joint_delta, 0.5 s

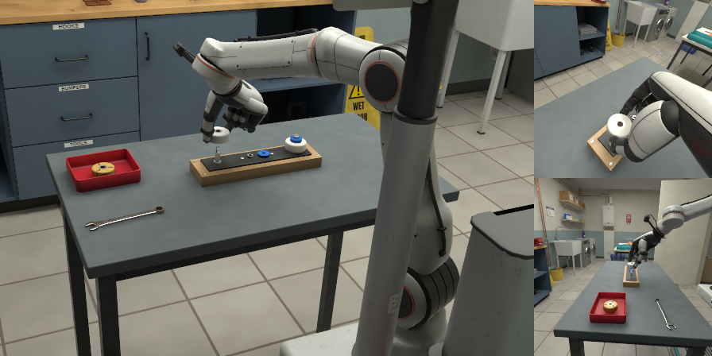R joints -23 9 100 -63 65 97, 680 132 121, 34 17 -93, 46 -89 0, 28, tips 21 32 176, 22 100 178, 9 64 89, -15 61 79, -31 59 72. Torso joints 376. Camera -654 622 791, 79 -37 -49, -39 -92 6

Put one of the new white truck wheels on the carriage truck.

R501504517498474528485t501515497i502485497m500500500r500501500l501500500
